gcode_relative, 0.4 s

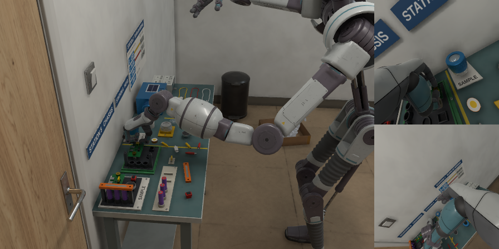R 603 26 1373, 46 73 -51, 70 -65 -30, 119, tips 21 -14 152, 30 130 154, 6 130 155. L 878 230 836, 0 2 -100, -100 -10 0, 2, tips 25 -41 132, 27 -73 135, 9 -54 88. Base. Camera 504 1614 1807, 10 -85 -52, -99 -11 -1

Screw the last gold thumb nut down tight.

T2 G91 G1 X1.9 Y-1.2 Z-1.3 A0.1 B-0.1 C-37.3 S0.0
T2 M100 (thumb) -0.1 -2.7 -1.0
T2 M100 (index) -0.4 2.1 -0.5
T2 M100 (middle) 0.0 -1.1 -4.1
